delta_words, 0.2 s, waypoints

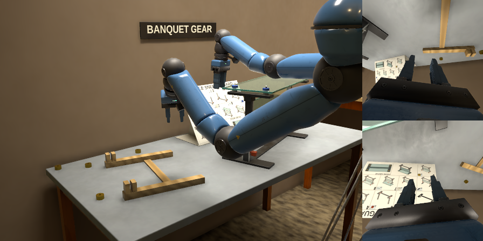R 177 235 1546, -6 100 3, -62 -1 -79, 40. L -30 301 1198, -1 87 49, -100 3 -7, 39. Base. Camera 532, -1 25 97, 100 2 0

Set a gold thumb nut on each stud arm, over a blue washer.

R left 37 down 13 near 34 tipnear 1 ccw 4 tipright 1 L left 31 down 19 near 25 ccw 6 B500500500
